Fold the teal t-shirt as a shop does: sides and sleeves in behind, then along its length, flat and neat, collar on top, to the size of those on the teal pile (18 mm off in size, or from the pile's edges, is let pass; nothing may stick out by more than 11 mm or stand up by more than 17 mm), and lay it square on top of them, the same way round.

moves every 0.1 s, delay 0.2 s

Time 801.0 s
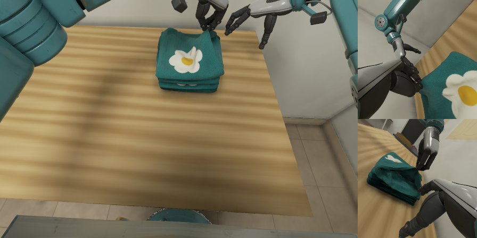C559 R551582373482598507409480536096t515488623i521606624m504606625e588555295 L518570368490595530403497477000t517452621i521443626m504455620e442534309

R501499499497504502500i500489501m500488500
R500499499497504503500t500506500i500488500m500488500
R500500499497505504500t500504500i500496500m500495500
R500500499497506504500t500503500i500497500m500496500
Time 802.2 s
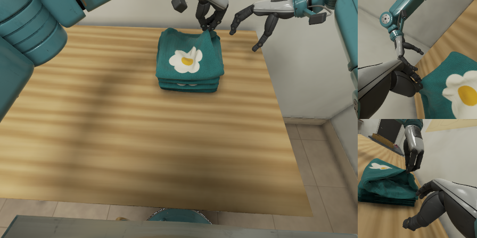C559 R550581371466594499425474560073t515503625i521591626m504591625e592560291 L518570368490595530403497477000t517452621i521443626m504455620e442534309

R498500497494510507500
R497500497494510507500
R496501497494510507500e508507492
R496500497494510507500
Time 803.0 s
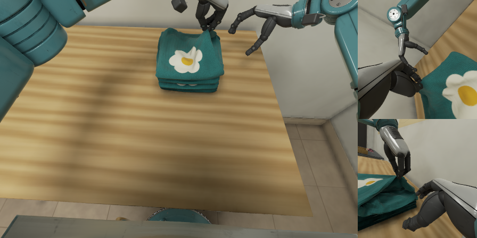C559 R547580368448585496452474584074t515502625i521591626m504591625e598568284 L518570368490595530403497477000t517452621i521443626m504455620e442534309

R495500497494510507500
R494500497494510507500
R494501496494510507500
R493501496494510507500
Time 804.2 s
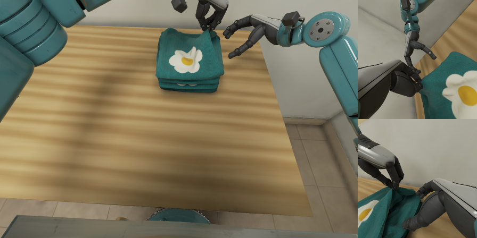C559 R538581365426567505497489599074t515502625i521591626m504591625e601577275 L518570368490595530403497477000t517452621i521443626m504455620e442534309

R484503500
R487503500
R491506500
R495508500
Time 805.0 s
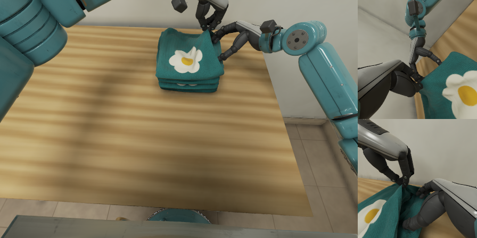C559 R529585364425566505498490600074t515502625i521591626m504591625e596581276 L518570368490595530403497477000t517452621i521443626m504455620e442534309

hold
hold
R500502500
R500505500
R500506500
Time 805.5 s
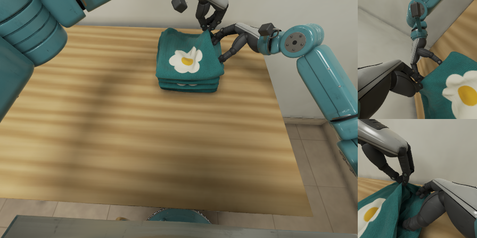C559 R529586364425566505498490599074t515502625i521591626m504591625e596581276 L518570368490595530403497477000t517452621i521443626m504455620e442534309

R500505500
hold
Rt497500499
hold
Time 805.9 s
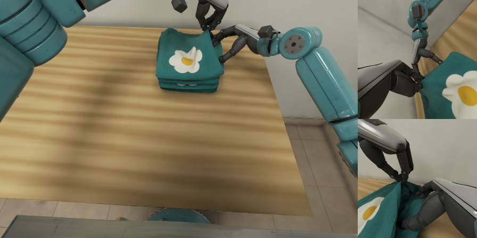C559 R529587365425566505498490600074t518502625i521591626m504591625e596582276 L518570368490595530403497477000t517452621i521443626m504455620e442534309

Rt496501499
R499504500
Rt495501500
hold
R497504500
R496504500t494501500
R495504500
R495504500m499501501
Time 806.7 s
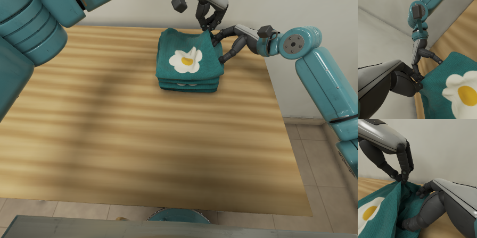C559 R528587365425566505498490600074t517502624i521591626m504591625e596582276 L518570368490595530403497477000t517452621i521443626m504455620e442534309

R495504500t495502501
R495504500m500500501
R495505500m501499500
R494505500t498502500m501500499
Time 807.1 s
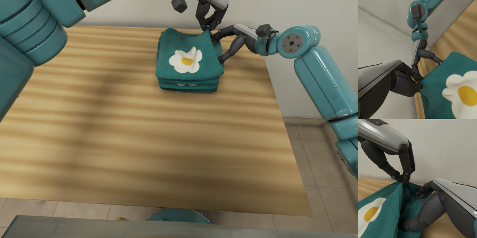C559 R527587365425566505498491600075t514502624i521591626m503592626e595582276 L518570368490595530403497477000t517452621i521443626m504455620e442534309

R494505500t500510500i500494500m500498499
R495504500t501520499i500488500m500495499
R495504500t501526498i500484499m500492499
R496503500t500518498m500492499
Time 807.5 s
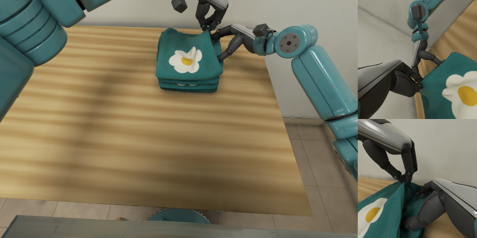C559 R526587365425566504498491600070t516504625i521588626m504591625e594582277 L518570368490595530403497477000t517452621i521443626m504455620e442534309

R496503500t499510498i500492499m500490500
R496503500t499502500i500495500m500490501
R496503500t499499500i500497500
R496504500t499498501m499494500
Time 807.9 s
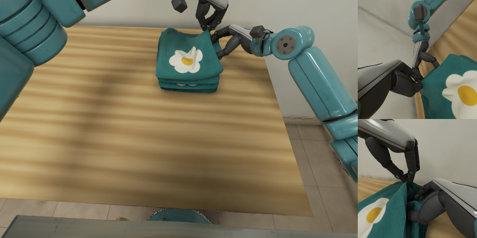C559 R524587365425566506498490599038t516525623i521574625m505582624e593582277 L518570368490595530403497477000t517452621i521443626m504455620e442534309

R496504499m499495500
R496504499t500498501
R495505499
R495505499t500498500
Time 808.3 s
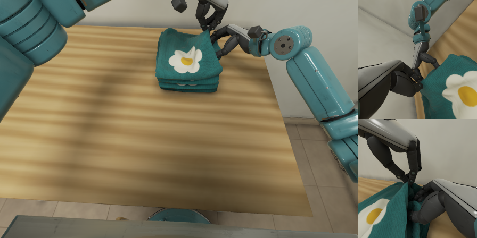C559 R523587365425566506499489599036t515524624i521572625m504577625e593583277 L517570368490595530403497477000t517452621i521443626m504455620e442534309

R495504499m500497500
hold
R496504499
Rt499498500
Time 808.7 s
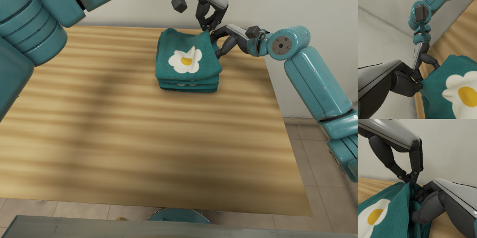C559 R522587365425566506499489599036t516523624i521572625m504575625e592583277 L517570368490595530403497477000t517452621i521443626m504455620e442534309

hold
Ri500501501
hold
Rm499500501
Rt500496501i500503500m499502501
Rt500493501i500505500m499504501
R499503500t500493501i500506500m500505501
R499503500t499493500m500505500
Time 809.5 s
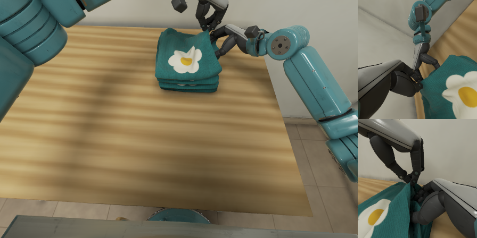C559 R522587365425566506499489599038t516521624i521574625m504575625e592583278 L518570368490595530403497477000t517452621i521443626m504455620e442534309

Rt499494500m500506500
Rt498494500
Rm499505501
R499502499t498491500i500504500m499507501
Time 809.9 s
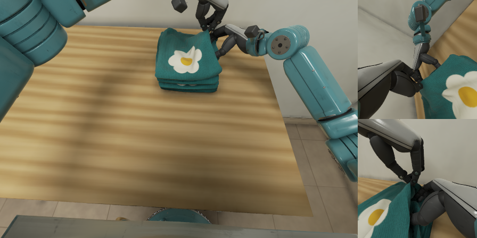C559 R522587365425566506498490599048t516516624i521579626m505578625e592583278 L518570368490595530403497477000t517452621i521443626m504455620e442534309

hold
Rt498492500m499506501
R500503500t498494499m500503500
Rt497491499i500503500m500506500
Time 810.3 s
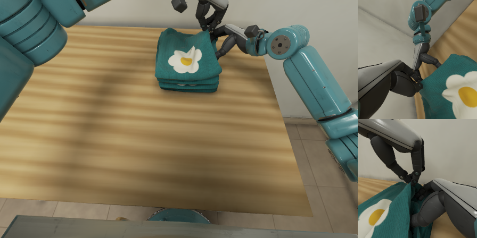C559 R522587365425566506498490599057t516511624i521582626m504584625e592583278 L518570368490595530403497477000t517452621i521443626m504455620e442534309

hold
hold
Rt497494500m500502500
R500502499t497491500i500504500m500504500
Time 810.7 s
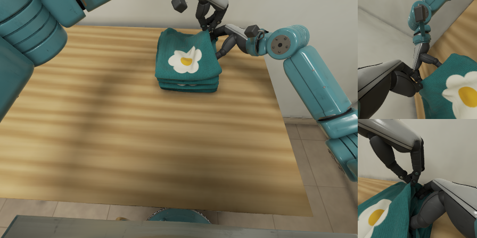C559 R522587365425566505498490599065t516507624i521584626m504589625e592583278 L518570368490595530403497477000t517452621i521443626m504455620e442534309

hold
Rt496489499i500506500m500506500
hold
Rt496490498i500505500m500506499
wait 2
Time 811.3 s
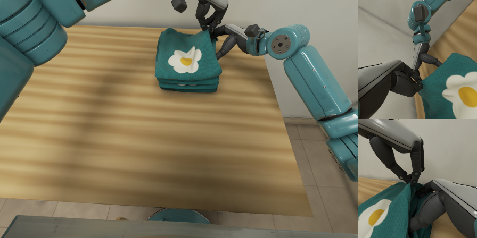C559 R522587365425566505498490600078t516499624i521590626m504594625e592582278 L518570368490595530403497477000t517452621i521443626m504455620e442534309

Rt497499500i501500500m500501500
Rt499510502i500495501m500496501
Rt500520502i500490501m500492501
R499502500t500528500i499485500m500490500
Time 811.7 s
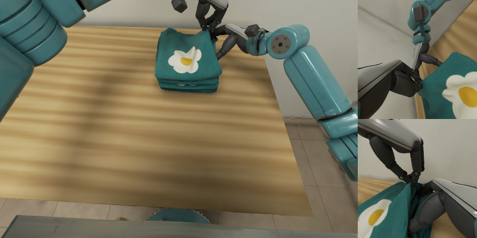C559 R522587365425566505498490600085t516496624i521593626m504598625e592582278 L518570368490595530403497477000t517452621i521443626m504455620e442534309

Rt500525499i500487500m500492500
Rt499514498i500492499m500493500
Rt499509497i500490498m500487499
Rt499504498m500487499
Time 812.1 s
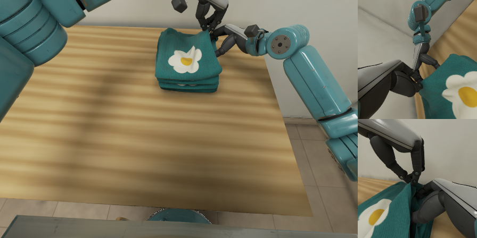C559 R522587365425566505498490600047t517522625i521578626m504589625e592582278 L518570368490595530403497477000t517452621i521443626m504455620e442534309

Rt499500499i500496499
Rt499497501m500494500
Rt500496501
Rt500497501
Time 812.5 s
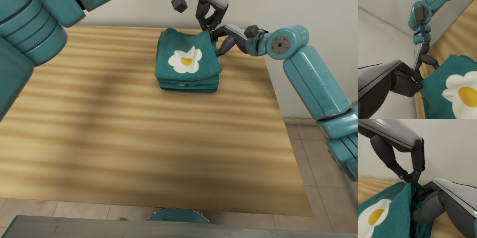C559 R522587365425566506498490599034t516525623i521571624m505578624e592583278 L518570368490595530403497477000t517452621i521443626m504455620e442534309

Ri500501501m499497501
R500501499500500500500t500498501
R500501499503500500500
R500501499505500500500m500497499
R500500499507500499500i500499500m500496499
R500500499507500499500t499500500
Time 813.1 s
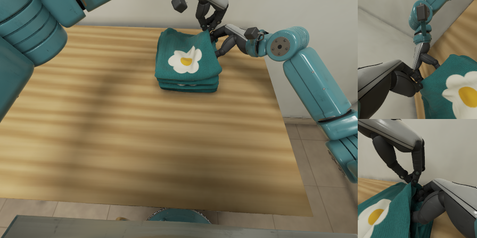C559 R522587365425566508498487599037t516522624i521572625m504577626e592583277 L518570368490595530403497477000t517452621i521443626m504455620e442534309

R499500499507500500500
R499500499506500500500
R500501498504500500500i500499500
R500501498
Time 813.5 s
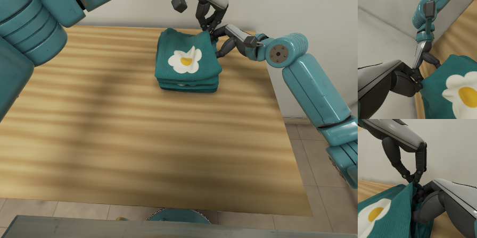C559 R522587365426565514498477597035t516523624i521571625m504573625e593585275 L518570368490595530403497477000t517452621i521443626m504455620e442534309

R500502497
R499501497m500499500
R499501497
R499501497t499498500
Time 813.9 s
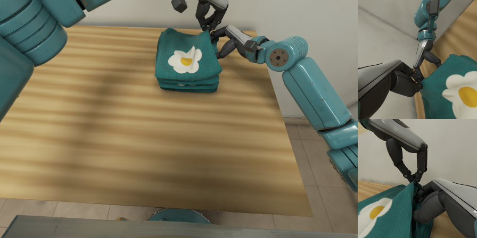C559 R522587364425565516498475597032t517525624i521570625m504573625e593586273 L518570368490595530403497477000t517452621i521443626m504455620e442534309

R500501496
R500502496i500499500
R500501497
R500501497
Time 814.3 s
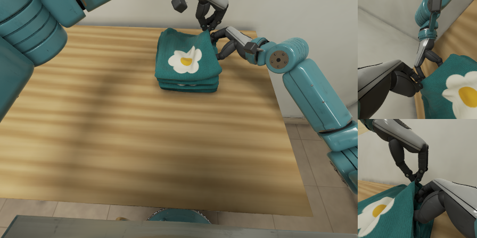C559 R521587362425565516498475597030t517526624i521570625m504573625e594586273 L518570368490595530403497477000t517452621i521443626m504455620e442534309

R500501497
R499501496
R499501496m500499500
R500501497
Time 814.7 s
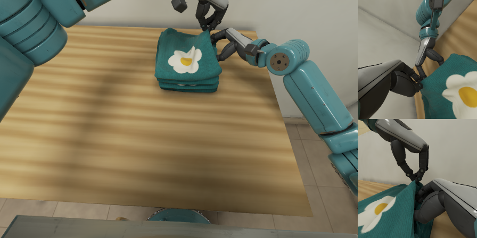C559 R521587361425565516498475597029t517527623i521569625m504573625e594587272 L518570368490595530403497477000t517452621i521443626m504455620e442534309

R500501497
R500501497
hold
hold
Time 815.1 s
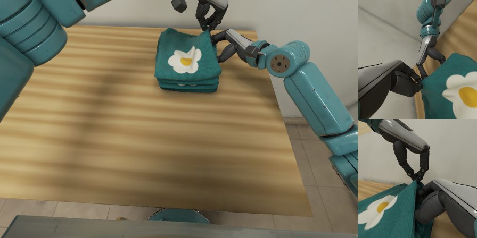C559 R521587360425565516498475597029t517527623i521569625m504572625e594587271 L518570368490595530403497477000t517452621i521443626m504455620e442534309

hold
R501499500
R502496500
R503492500t498496501i500501500
R504491500t499497501i500502500
R507491499
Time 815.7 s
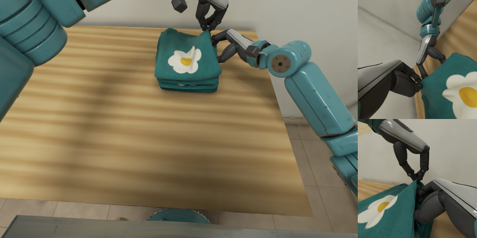C559 R522587359426565515498475597031t516525624i521569625m504572625e595587271 L518570368490595530403497477000t517452621i521443626m504455620e442534309

R509492499t500499500i500502500
R512493499
R515494500
R515495500500498498500
